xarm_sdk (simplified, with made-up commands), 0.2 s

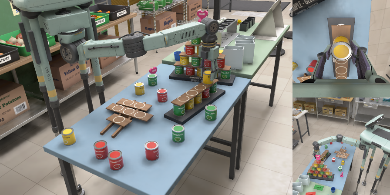R 632 522 129, 0 0 -100, 97 24 0, 52. Base. Camera 1638 -418 769, -76 43 -48, 53 84 -8
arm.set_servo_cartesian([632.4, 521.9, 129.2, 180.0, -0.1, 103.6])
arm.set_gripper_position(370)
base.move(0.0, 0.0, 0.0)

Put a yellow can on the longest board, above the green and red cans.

arm.set_servo_cartesian([632.4, 521.8, 128.3, 180.1, -0.1, 103.7])
arm.set_gripper_position(541)
base.move(-0.1, 0.0, 0.0)
